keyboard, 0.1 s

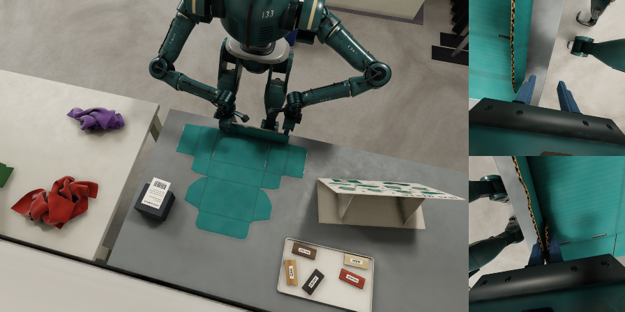R -44 1243 720, 1 100 0, -24 0 -97, 10. L 219 1243 713, -1 100 0, 24 0 97, 43. Base. Camera 1289, -1 91 42, 100 1 0

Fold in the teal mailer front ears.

R> x1 L> s2
